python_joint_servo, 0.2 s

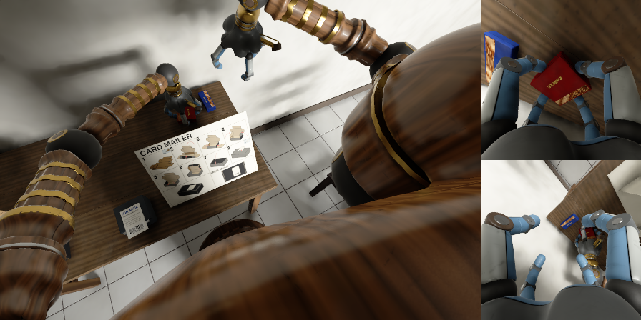R joints 65 70 -78 125 61 -99 -36, 659 -322 1167, 37 -3 -93, 5 100 -1, 112, tips 0 -66 179, 66 0 179, 0 66 179, -66 0 179. L joints 3 63 -86 55 61 -71 39, 786 -91 844, 11 -5 -99, -96 27 -12, 82, tips 0 50 178, 51 0 178, 1 -52 178, -51 0 178. Torso joints 460. Base. Camera 92 -32 1681, 36 -20 -91, -47 -88 0
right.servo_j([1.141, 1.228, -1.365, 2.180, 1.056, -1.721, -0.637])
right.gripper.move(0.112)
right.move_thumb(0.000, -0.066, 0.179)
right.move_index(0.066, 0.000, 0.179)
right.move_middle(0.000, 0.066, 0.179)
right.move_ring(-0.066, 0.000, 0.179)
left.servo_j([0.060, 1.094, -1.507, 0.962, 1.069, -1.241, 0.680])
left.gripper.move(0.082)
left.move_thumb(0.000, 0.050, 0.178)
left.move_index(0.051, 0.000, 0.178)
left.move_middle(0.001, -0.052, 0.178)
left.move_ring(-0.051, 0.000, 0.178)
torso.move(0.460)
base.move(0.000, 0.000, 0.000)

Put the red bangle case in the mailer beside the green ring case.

right.servo_j([1.140, 1.228, -1.365, 2.181, 1.056, -1.722, -0.635])
right.gripper.move(0.113)
left.servo_j([0.137, 1.110, -1.505, 1.081, 1.062, -1.304, 0.706])
left.gripper.move(0.067)
left.move_thumb(0.000, 0.021, 0.166)
left.move_index(0.010, 0.000, 0.159)
left.move_middle(0.000, -0.010, 0.159)
left.move_ring(-0.009, 0.000, 0.159)
